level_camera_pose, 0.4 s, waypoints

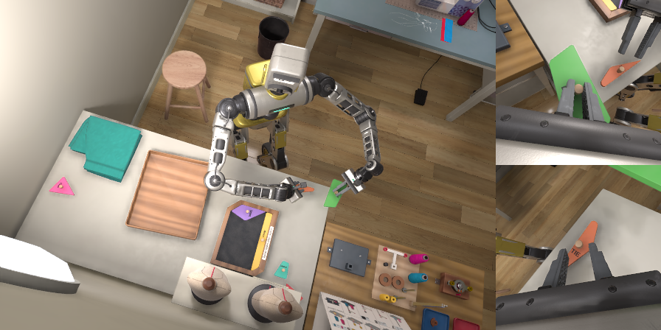R 411 1585 467, 60 72 36, 51 0 -86, 33. L 580 1543 436, -59 72 -36, -52 0 86, 13. Base. Camera 1648, 10 94 34, 99 -10 0
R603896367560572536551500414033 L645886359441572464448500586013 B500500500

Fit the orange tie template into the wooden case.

R609906370560572536551500414033 L645886359441572464448500585000
